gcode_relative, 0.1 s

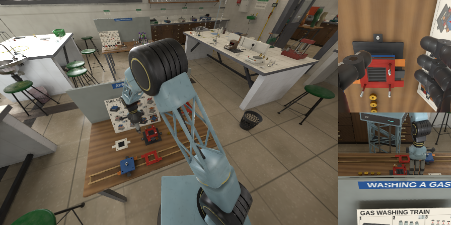R 566 428 914, 1 0 -100, 96 30 1, 72, tips 0 -48 176, 30 46 178, 0 47 178, -30 47 178. Camera 20 201 1644, 69 -2 -73, -3 -100 0

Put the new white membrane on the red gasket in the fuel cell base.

G91 G1 X-10.8 Y19.3 Z-4.4 A0.0 B0.0 C0.0 S72.0
